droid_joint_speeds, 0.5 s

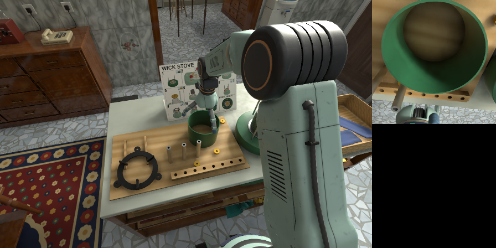R joints -1 31 90 0 53 111, 532 4 973, -1 -1 -100, -34 -94 1, 142, tips 0 -94 139, 81 47 140, -81 47 140. Torso joints 287. Base. Head -12 50. Camera 47 194 1534, 63 -13 -77, -21 -98 0

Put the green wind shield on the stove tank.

[0.00, 0.04, 0.03, -0.01, -0.08, -0.01, 0.00, 0.000, 0.000, 0.000, 0.000, 0.000, 0.000, 0.000, 0.000, 0.000, 0.000, 0.000, 0.000, 0.000, 0.00, 0.00]
